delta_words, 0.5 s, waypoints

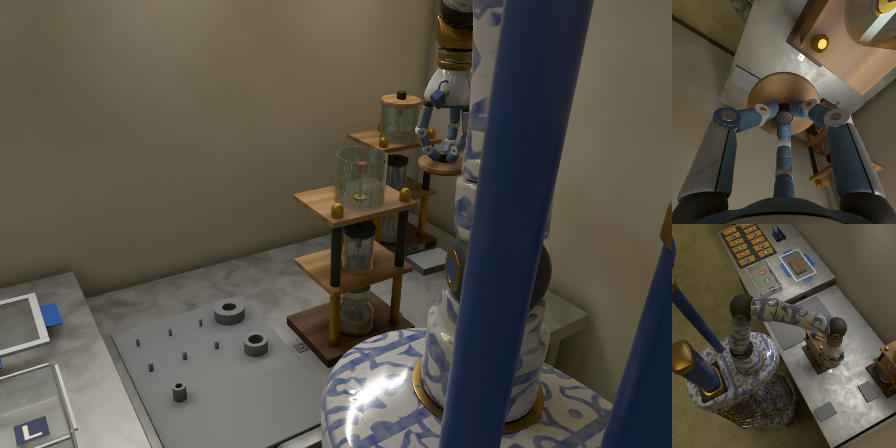R 203 321 967, 0 100 0, -58 0 82, 15, tips 0 -16 145, 13 8 146, -14 8 145. Base. Camera 676, 1 43 90, 100 -3 0

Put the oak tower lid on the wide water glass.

R left 86 up 67 near 30 tipaway 0 close 15t500513493i483490490m517491490 B500500500
